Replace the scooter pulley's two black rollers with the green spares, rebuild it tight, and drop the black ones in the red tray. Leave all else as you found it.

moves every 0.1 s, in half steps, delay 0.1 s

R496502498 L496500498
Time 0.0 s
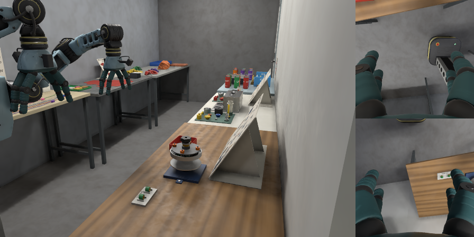C517 R413536411500600500549500587112t519434631i519566631m481566631r481434631e350515384 L437547511500600500452500413112t519566631i519434631m481434631r481566631e375511553

B501502501
B504507503
B508515507
B511523511
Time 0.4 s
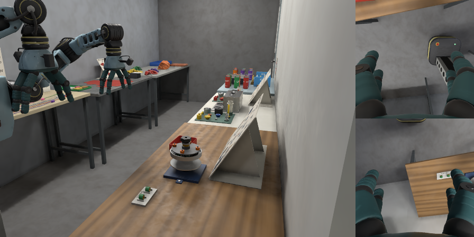C517 R414536412500600500548500588112t519434631i519566631m481566631r481434631e351515384 L437546512500600500452500412112t519566631i519434631m481434631r481566631e376511554

B515531515
L500504504 B518538518
B522544521
B524550523
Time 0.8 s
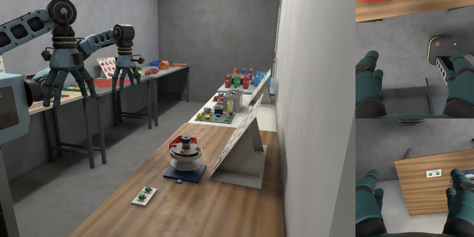C517 R429536426500600500544500590112t519434631i519566631m481566631r481434631e365515394 L447547527500600500456500410112t519566631i519434631m481434631r481566631e383511564

B526555525
B528559527
R498500504 B529561529
B530563530
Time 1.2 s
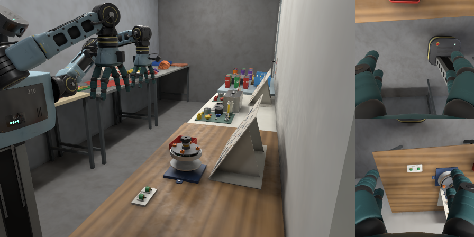C517 R452537450500600500537500593112t519434631i519566631m481566631r481434631e389515413 L463547553500600500463500407112t519566631i519434631m481434631r481566631e395511584

B530564530
R496500500 B531565530
B530564530
B529561529
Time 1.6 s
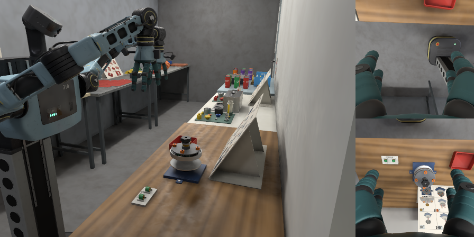C517 R475536481500600500529500596112t519434631i519566631m481566631r481434631e416515438 L477547584500600500471500404112t519566631i519434631m481434631r481566631e407511609

B528558527
B526554525
B524549523
B521543521
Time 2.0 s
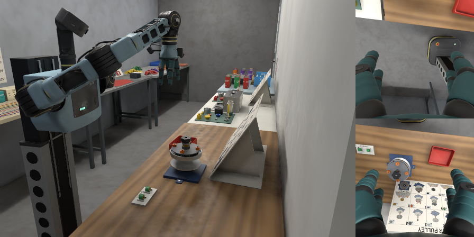C517 R494536509500600500522500598112t519434631i519566631m481566631r481434631e439515463 L488547612500600500479500402112t519566631i519434631m481434631r481566631e417511633

B518537518
B515531514
B512523510
B508515507
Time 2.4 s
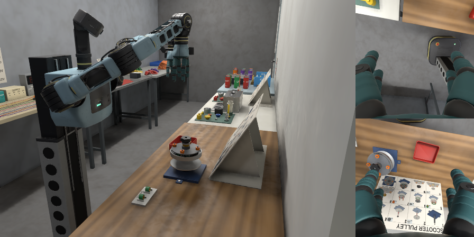C517 R504536527500600500517500598112t519434631i519566631m481566631r481434631e453515480 L494547629500600500483500401112t519566631i519434631m481434631r481566631e422511649

B503507504
hold
hold
hold
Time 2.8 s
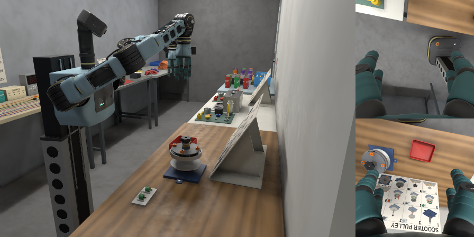C517 R507536531500600500516500599112t519434631i519566631m481566631r481434631e457515485 L495547634500600500484500401112t519566631i519434631m481434631r481566631e423511653

hold
hold
hold
hold
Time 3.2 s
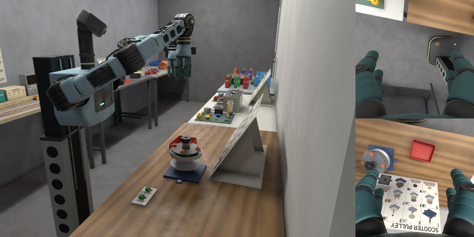C517 R507536532500600500516500599112t519434631i519566631m481566631r481434631e456515485 L495547634500600500484500401112t519566631i519434631m481434631r481566631e423511653

hold
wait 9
R503502499500498496500
R513504499500494489500
R531504499499488478500
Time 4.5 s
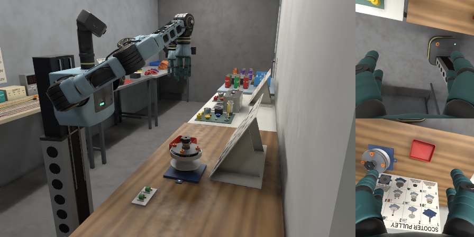C517 R507536532501600500516500599112t519434631i519566631m481566631r481434631e456515485 L495547634500600500484500401112t519566631i519434631m481434631r481566631e423511653

R548504500497480468500e496492489
R568502500493470456500e494488484
R584496498488460444500e493486477
R600490496482448433500e493484471
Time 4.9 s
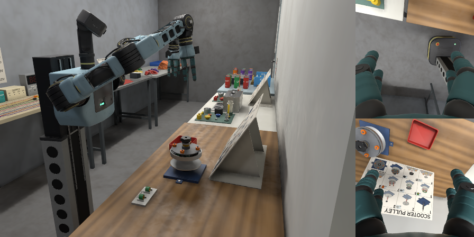C517 R516537532519598499504500600112t519434631i519566631m481566631r481434631e456514483 L495547634500600500484500401112t519566631i519434631m481434631r481566631e423511653

R609480496472436424500e492484464
R615470496460424417500e490482458
R613460502448412411500e487480455
R605456509433402409500e483480449
